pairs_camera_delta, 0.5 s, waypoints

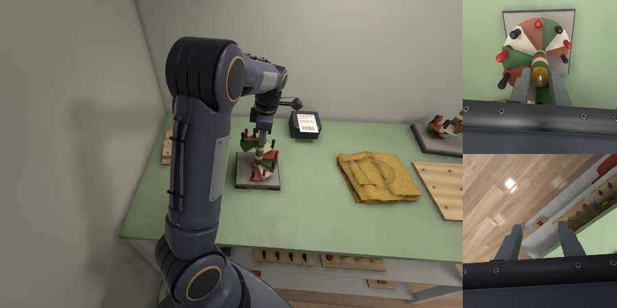R 533 316 372, 0 65 76, -75 -50 43, 50. L 103 -53 755, 0 65 76, -17 75 -64, 26. Base. Head 45 49. Camera 729, 0 -65 -76

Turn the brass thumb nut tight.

R: position x=+0 y=+0 z=+0 | L: position x=+0 y=+0 z=+1 rotation rx=+0.0 ry=+43.1 rz=+50.2 grip=-3 | base forward=+0 left=+0 turn_left=+0.0
